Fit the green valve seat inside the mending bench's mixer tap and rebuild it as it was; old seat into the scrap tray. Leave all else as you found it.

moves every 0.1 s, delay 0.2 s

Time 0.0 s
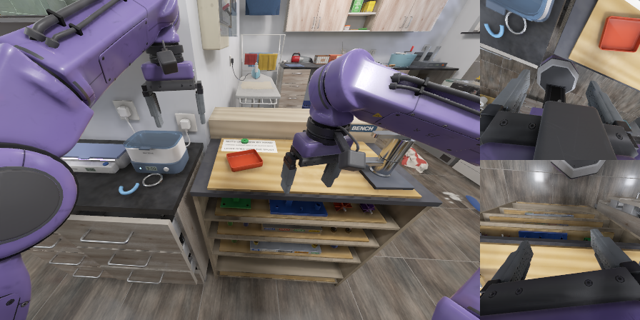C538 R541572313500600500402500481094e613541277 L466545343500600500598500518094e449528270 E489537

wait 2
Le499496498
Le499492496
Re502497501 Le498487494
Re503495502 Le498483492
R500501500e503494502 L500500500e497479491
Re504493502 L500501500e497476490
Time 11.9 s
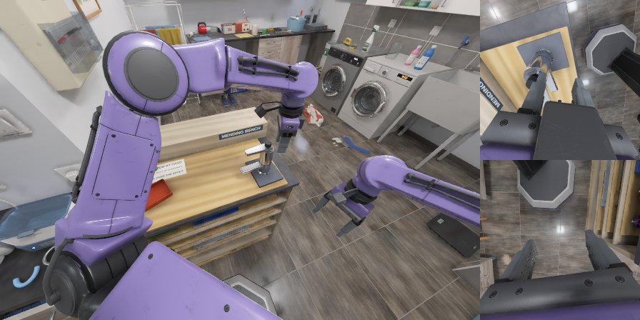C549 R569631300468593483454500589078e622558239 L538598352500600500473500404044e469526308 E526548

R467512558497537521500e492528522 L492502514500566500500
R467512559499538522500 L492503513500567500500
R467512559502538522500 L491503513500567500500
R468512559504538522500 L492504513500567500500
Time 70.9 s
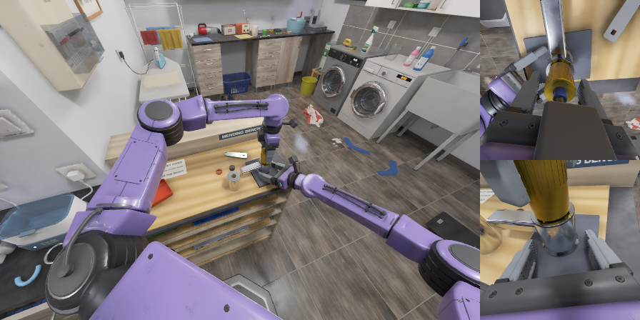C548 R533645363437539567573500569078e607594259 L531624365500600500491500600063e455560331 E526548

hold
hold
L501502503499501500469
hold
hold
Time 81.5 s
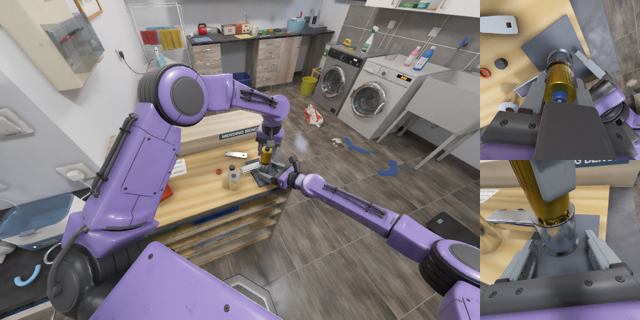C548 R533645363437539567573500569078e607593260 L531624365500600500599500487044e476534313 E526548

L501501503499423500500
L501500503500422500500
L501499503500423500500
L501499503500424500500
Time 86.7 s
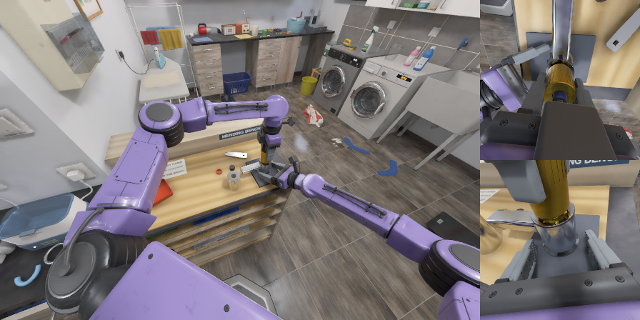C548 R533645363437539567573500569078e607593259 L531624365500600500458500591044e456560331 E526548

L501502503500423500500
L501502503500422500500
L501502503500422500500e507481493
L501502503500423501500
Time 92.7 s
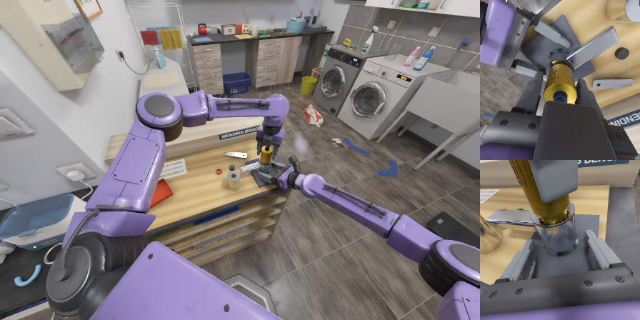C548 R533645363437539567573500569078e607594259 L531624365499600500418500558054e457556330 E526548

L501502503499572500500e495517504
L501502503499553500500
hold
hold
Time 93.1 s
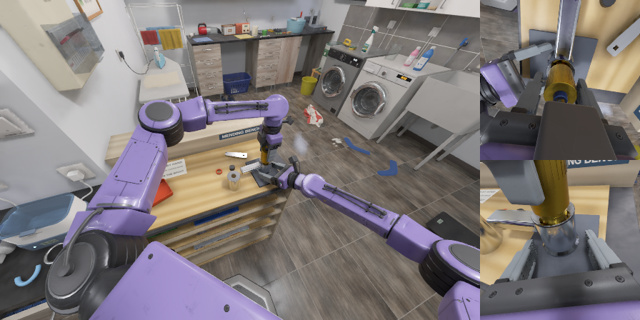C548 R533645363437539567573500569078e607594260 L531624365500600500481500598054e455562331 E526548

hold
hold
hold
L501502503500479500484
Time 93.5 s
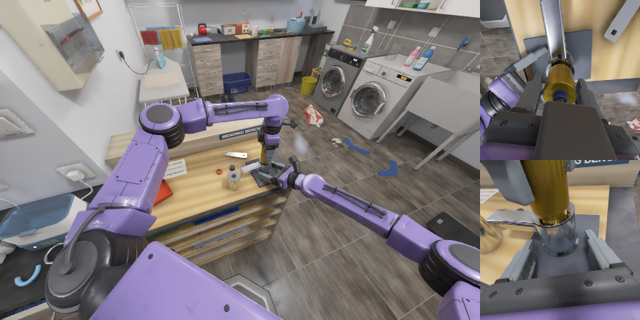C548 R533645363437539567573500569078e607594260 L531624365500600500492500600054e455562332 E526548

L501502503500457500500
L501502503500437500500e503485496
L501502503500428500500
L501502503500424500500
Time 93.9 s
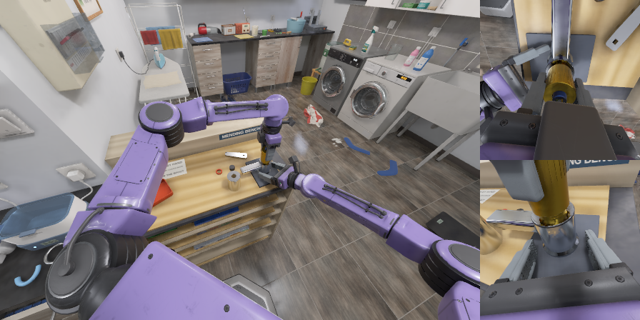C548 R533645363437539567573500569078e607594259 L531624365500600500459500591044e456560331 E526548

L501502503501423500500e505481494
L501502503501422500500
L501502503501422501500
L501502503501422501500e508482492
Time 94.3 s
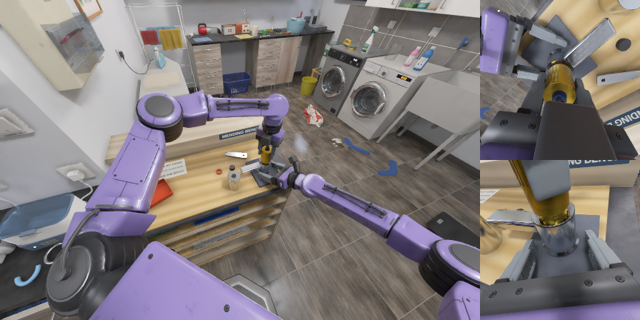C548 R533645363437539567573500569078e607593259 L531624365500600499405500533044e457554329 E526548

L501502503501423501500
L501502503500423501500
L501502503500423501500
L501502503500422501500e513481489
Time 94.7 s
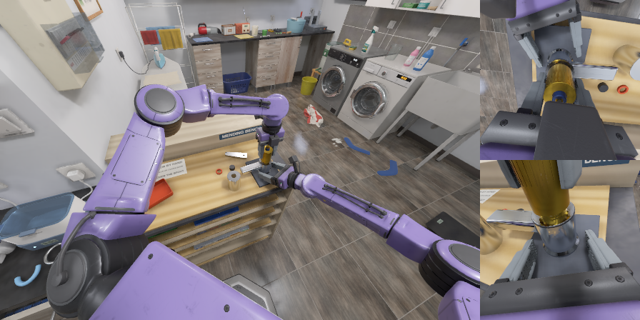C548 R533645363437539567573500569078e608593260 L531623365501600499418500443044e460548327 E526548

L501502503500422501500
L501502503500423501500
L501502503500423501500
L501502503500423501500e518485486
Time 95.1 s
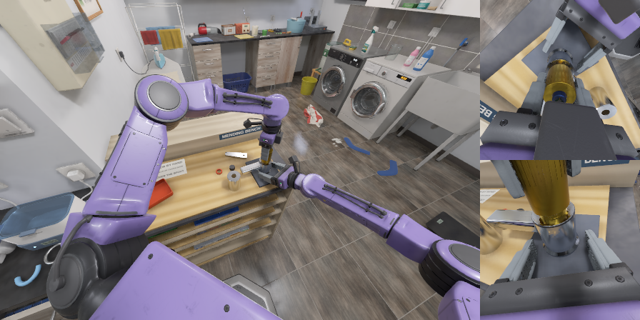C548 R533645363437539567573500569078e607594260 L531624365501600500477500403044e464542323 E526548

L501502503499422501500
L501502503499422501500
L501502503499423501500
L501502503499423501500
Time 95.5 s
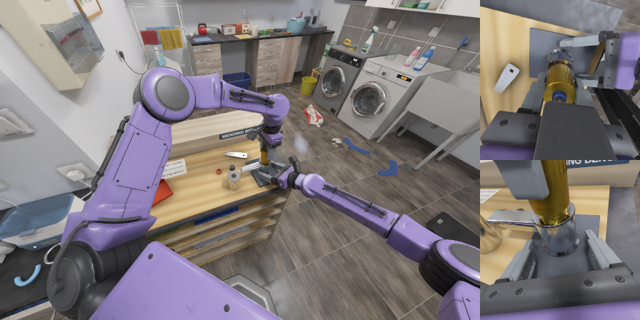C548 R533645363437539567573500569078e607593260 L531623365501600500565500424044e469537318 E526548

L501502503499423501500e521491485
L501502504500423500500
L500501503500423500500
L500501503500423500500
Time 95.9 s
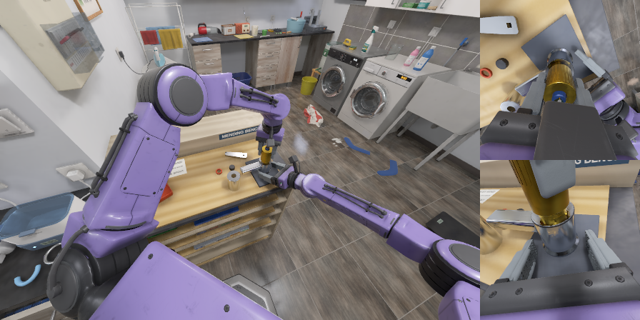C548 R533645363437539567573500569078e607593260 L531624365500600500599500486044e476534313 E526548

L501500503500422500500
L501500503500422500500
L501499503500423500500
L501499503500424500500
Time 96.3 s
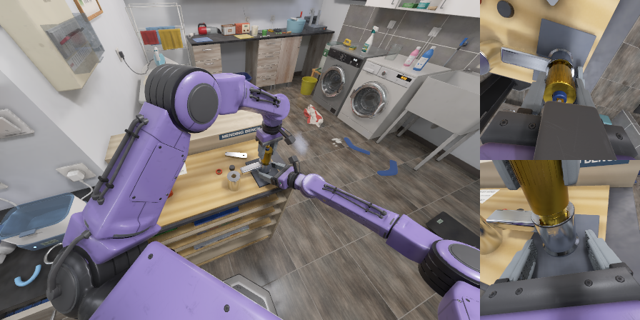C548 R533645363437539567573500569078e607594259 L531623365500600500569500572044e483532308 E526548

L501500503500430500500
L501500504500449500500
L501501504500470500500
hold
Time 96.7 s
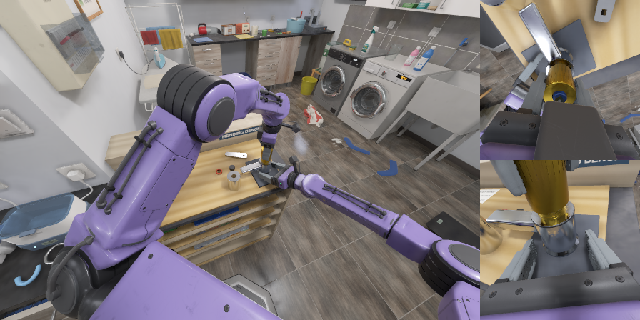C548 R533645363437539567573500569078e607594260 L531623365500600500511500599044e489532303 E526548

hold
hold
hold
L501495503
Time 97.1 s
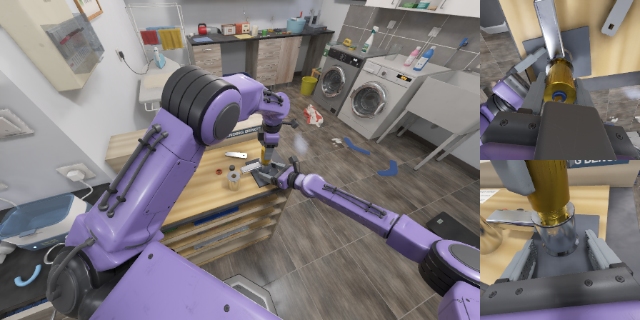C548 R533645363437539567573500569078e607594259 L531623365500600500500500600044e490532302 E526548

L500487503
L500473503
L500461503
L501451503e488485493
L500445502499501500500
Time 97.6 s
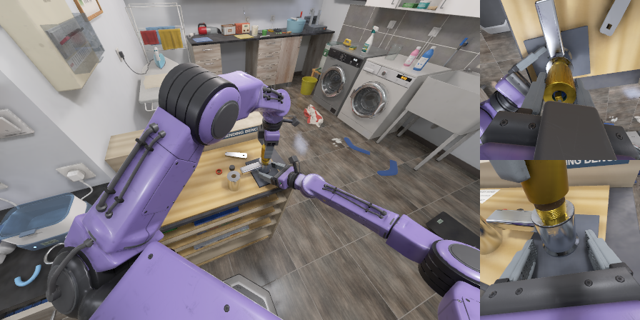C548 R533645363437539567573500569078e607594259 L531618365500600500500500600044e488530301 E526548

L494446500499503500500
L485451496499506500500
L468465490499509500500
L453481483499510501500
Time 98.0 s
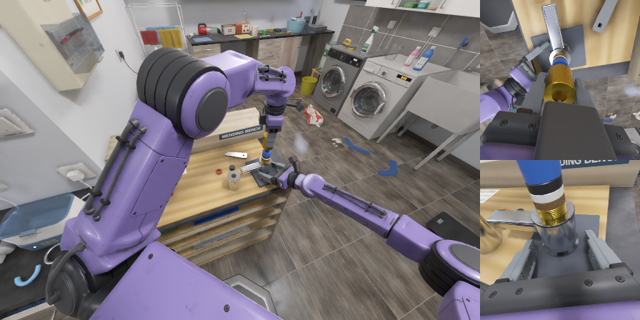C548 R533645363437539567573500569078e607593259 L530601365500600500502500600044e483524298 E526548

L443498479499511501500
L438512477499511501500
L438524476499511500500
L440532477499511500500
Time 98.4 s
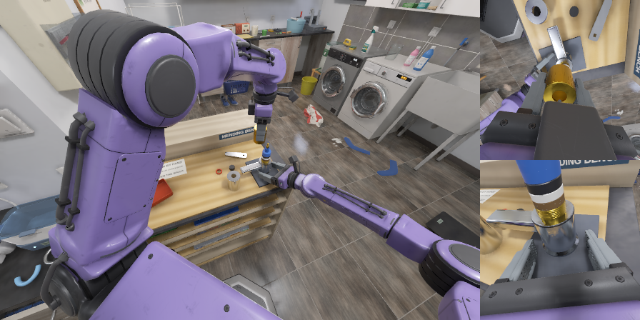C548 R533645363437539567573500569078e607593260 L516594359500600500512500599044e473514290 E526548

L443538478499511500500
L447543479499511501500e470491495
L451548481499511501500
L455553482500511501500
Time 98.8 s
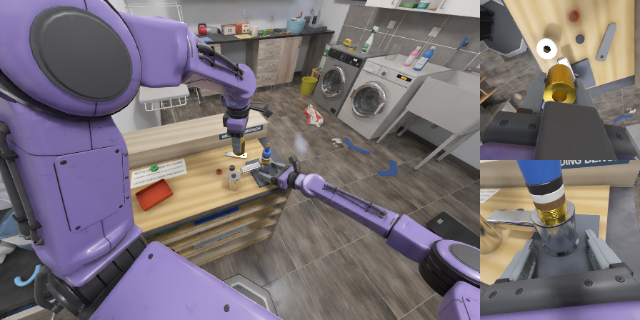C548 R533645363437539567573500569078e607593260 L497603351501600500524500597044e463509286 E526548

L460557485500511500500
L465561487500511500500
L472564490499511500500
L478564492499511501500
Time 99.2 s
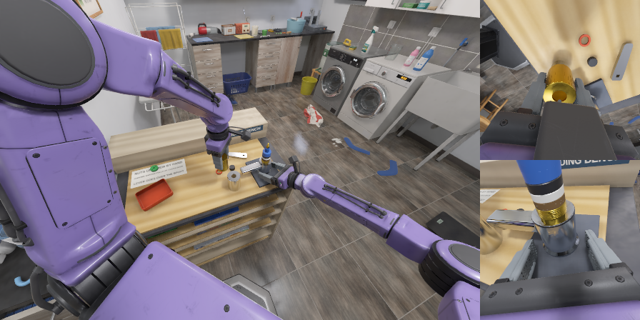C548 R533645363437539567573500569078e607594260 L483620345500600500535500594044e457510289 E526548

L486557496500509501500
L492546498500507500500
L497532500500504500500
L500521502
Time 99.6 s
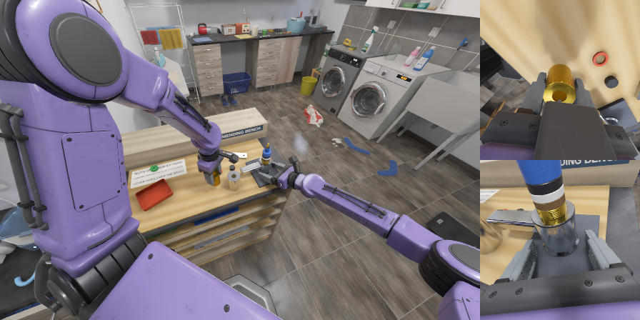C548 R533645363437539567573500569078e607594259 L476639342500600500546500589044e458516300 E526548

L500512503
L501506503
hold
hold
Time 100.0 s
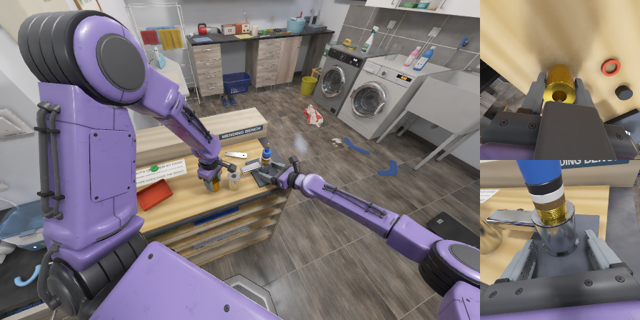C548 R533645363437539567573500569078e607594259 L476645342500600500548500588044e459518303 E526548

hold
L501503502499500500514
hold
hold
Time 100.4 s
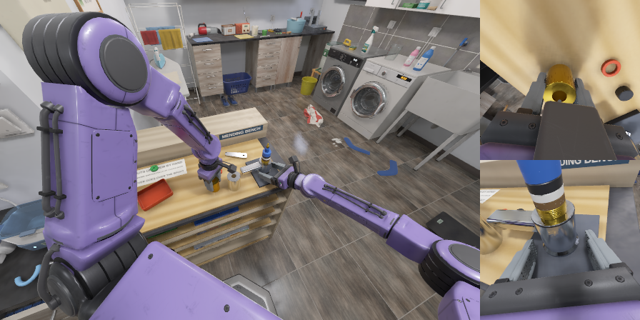C548 R533645363437539567573500569078e607594260 L476645342500600500548500588058e460518303 E526548

hold
L500498503
L500491503500500500500
L501478503500501500500e489488484
L502462504500503500500
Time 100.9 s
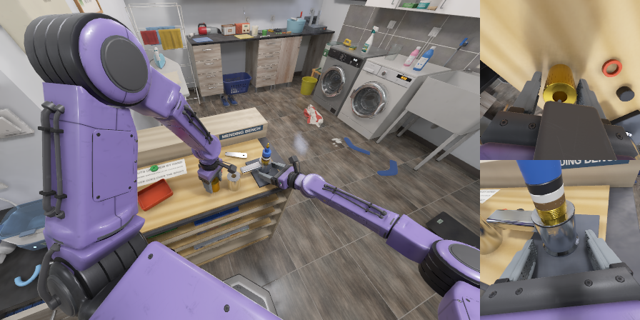C548 R533645363437539567573500569078e607594259 L476645341500600500548500588058e459518303 E526548

L507447506500505500500
L514438509500508500500
L525436513499511500500
L535439517499512500500
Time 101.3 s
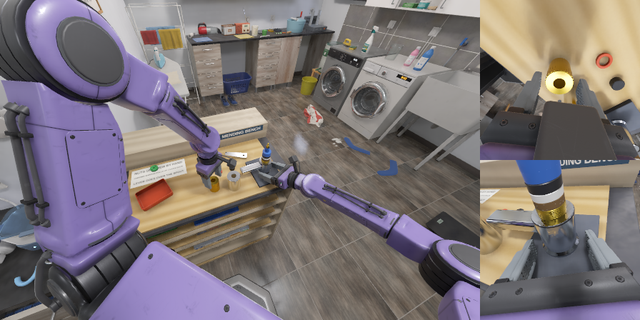C548 R533645363437539567573500569078e607593259 L476633342500600500551500586058e455512293 E526548

L544444521499513501500e502496491
L550450525499513501500e509501501
L556456527499513500500
L560463529499513500500
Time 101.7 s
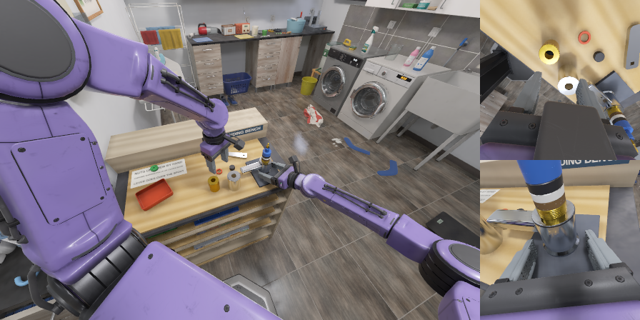C548 R533645363437539567573500569078e607593260 L487613346500600500561500579058e454509288 E526548

L564470530500513499500
L567477531500513500500
L569488531500512500500
L569500532500512500500
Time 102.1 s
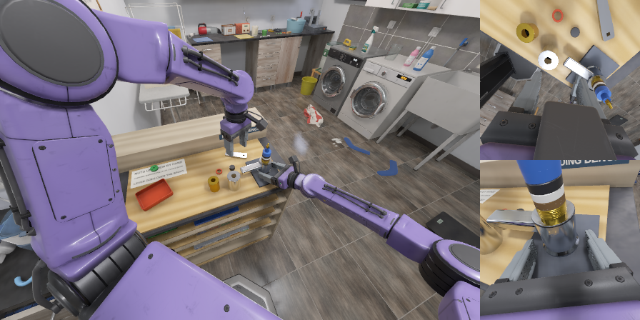C548 R533645363437539567573500569078e607593260 L505601354500600500572500570058e462513294 E526548

L561517529500512499500
L548535523500512499500
L531550516500510499500
L517558510
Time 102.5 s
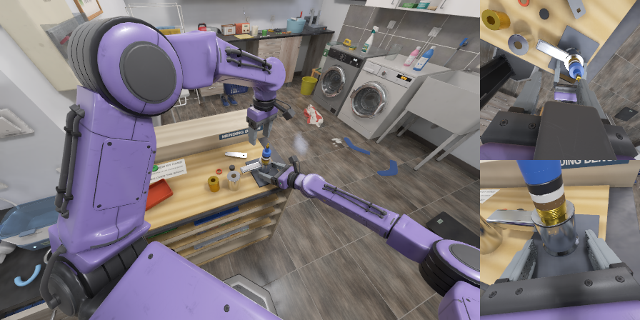C548 R533645363437539567573500569078e607593260 L525600363499600500580501560058e475523303 E526548

L507555506
L502546504
L500532503
hold
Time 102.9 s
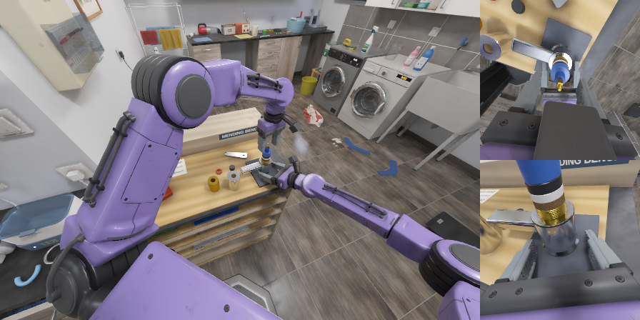C548 R533645363437539567573500569078e607593259 L531616365500600500584500554058e480531308 E526548

hold
hold
hold
hold
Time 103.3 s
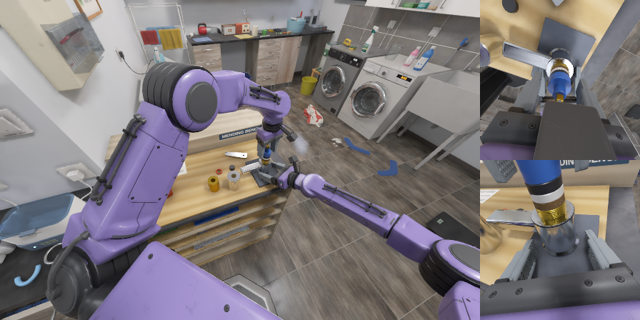C548 R533645363437539567573500569078e607593260 L531622365500600500584500554058e481532309 E526548

L501502503499500500470
hold
hold
hold
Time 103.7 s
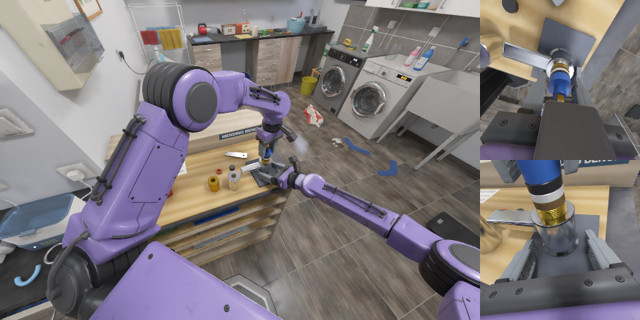C548 R533645363437539567573500569078e607593260 L531622365500600500584500554035e481532309 E526548

L501499503
L501493503
L498484504500502500500
L492477505500504500500
L478476508500507500500e477485499
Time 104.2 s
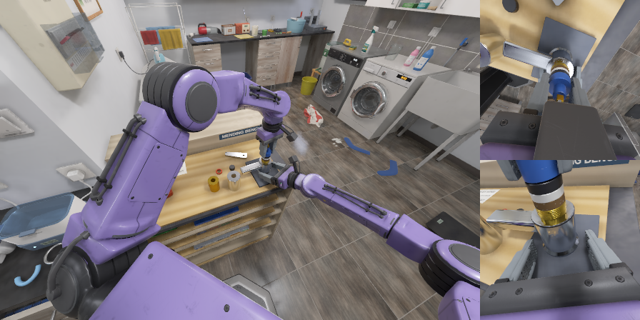C548 R533645363437539567573500569078e607593259 L531620365500600500584500554035e480531308 E526548

L459483512499510500500
L442493516499511500500
L432504518499512500500
L429513518499512501500
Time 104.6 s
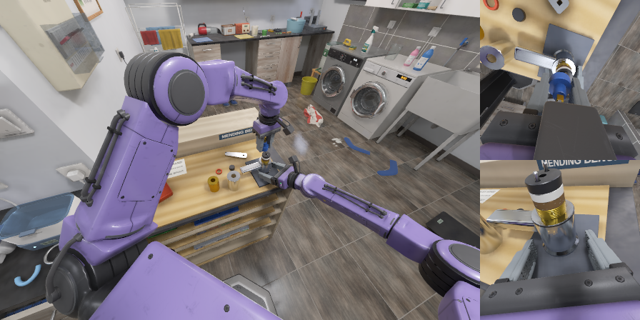C548 R533645363437539567573500569078e607594260 L523613367500600500588500547035e471526309 E526548

L429520518499513501500
L431527517499513501500
L433532517500513501500e457507512
L436539516500513500500e460512514
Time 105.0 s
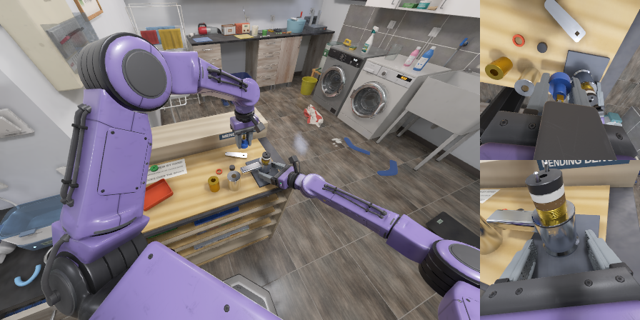C548 R533645363437539567573500569078e607594260 L501616372500600500594500535035e458524311 E526548

L439546515500513500500e463517516
L447553514499513500500e470523518
L455559512500512501500e477528521
L467560510500511501500
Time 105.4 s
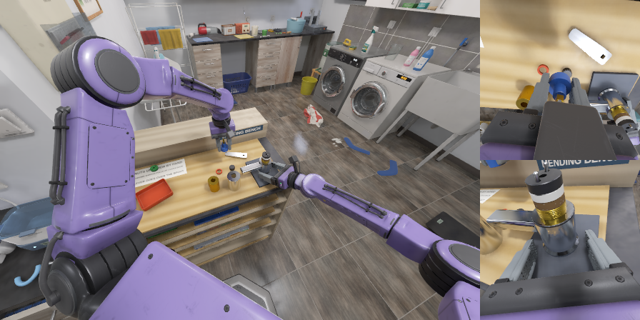C548 R533645363437539567573500569078e608594260 L481628376501600500598500521035e446529316 E526548

L479554507500510501500
L489543505500507500500
L495530503
L499519502500502500500
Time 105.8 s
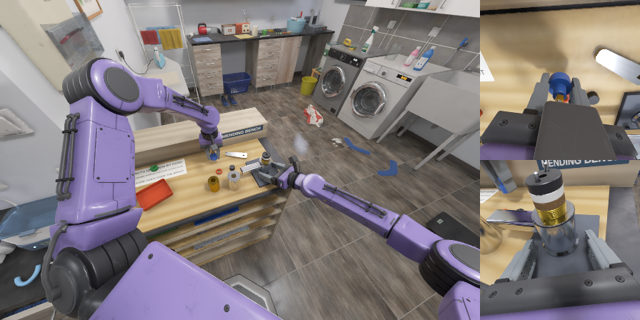C548 R533645363437539567573500569078e608593259 L471645378500600499600500509035e443538322 E526548

hold
hold
hold
hold
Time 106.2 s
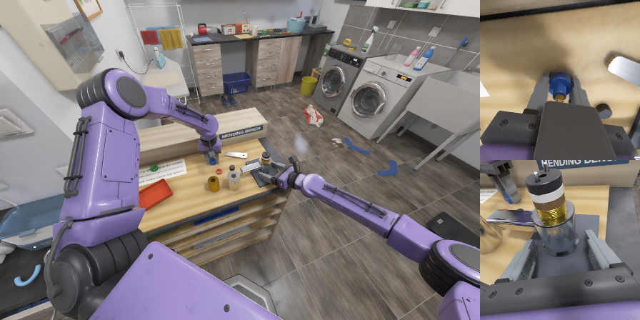C548 R533645363437539567573500569078e607593260 L470650378500600500600500507035e443540323 E526548

L501504503500500500519
hold
hold
hold
L501498502
